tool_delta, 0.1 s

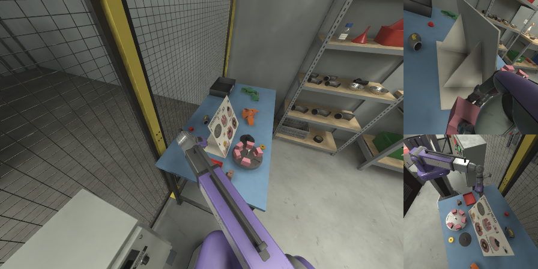R -17 691 570, -10 97 23, 87 -2 49, 24, tips 15 26 122, 24 65 123, 6 65 122, -8 29 65, -17 31 57. Base. Camera 836, 0 72 70, 100 0 0

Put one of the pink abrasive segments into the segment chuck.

R461524470493498519485t504531487i498482495m500484493r500500499l501499501 B500500500
